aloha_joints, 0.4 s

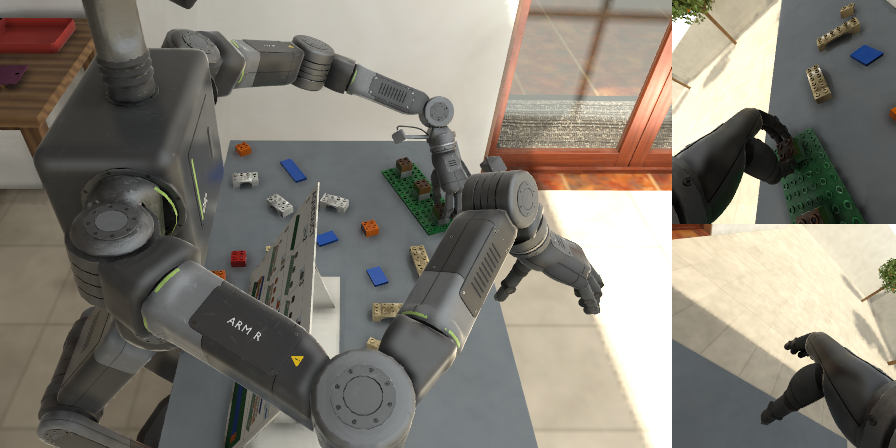R joints 83 37 -75 96 -126 81 -123, 568 -146 1046, 0 0 -100, 100 0 0, 96, tips 15 -12 123, 21 106 124, 4 106 125, -13 107 122, -28 104 102. L joints 60 49 -76 61 114 -55 -74, 524 315 803, 0 0 -100, -38 93 0, 28, tips 15 -27 124, 24 -70 125, 7 -70 125, -10 -43 56, -22 -41 51. Torso joints 335. Base. Camera 258 -676 1688, 1 73 -69, 100 -1 0
[1.039, 0.850, -1.326, 1.063, 1.995, -0.964, -1.283, 0.29, 0.015, -0.027, 0.124, 0.024, -0.070, 0.125, 0.007, -0.070, 0.125, -0.010, -0.043, 0.056, -0.022, -0.041, 0.051, 1.455, 0.639, -1.306, 1.673, -2.202, 1.411, -2.143, 1.00, 0.015, -0.012, 0.123, 0.021, 0.106, 0.124, 0.004, 0.106, 0.125, -0.013, 0.107, 0.122, -0.028, 0.104, 0.102, 0.335, 0.000, 0.000, 0.000]

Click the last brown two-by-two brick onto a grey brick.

[1.040, 0.852, -1.326, 1.066, 1.994, -0.965, -1.281, 0.41, 0.015, -0.019, 0.124, 0.024, -0.076, 0.125, 0.007, -0.076, 0.125, -0.010, -0.042, 0.057, -0.022, -0.040, 0.052, 1.456, 0.641, -1.305, 1.677, -2.202, 1.413, -2.141, 1.00, 0.015, -0.012, 0.123, 0.021, 0.106, 0.124, 0.004, 0.106, 0.125, -0.013, 0.107, 0.122, -0.028, 0.104, 0.102, 0.335, 0.000, 0.000, 0.000]
